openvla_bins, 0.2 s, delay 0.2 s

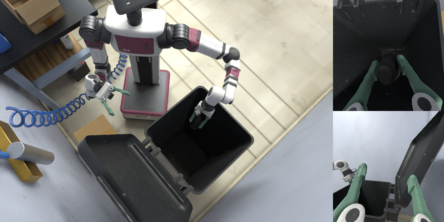R -216 -35 1039, 73 52 -45, -61 79 -7, 100. L 162 60 1229, -35 67 65, -82 -56 13, 43. Camera 2014, 4 -31 -95

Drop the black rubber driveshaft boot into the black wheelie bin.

128 128 128 128 128 128 255 130 130 129 128 128 126 174
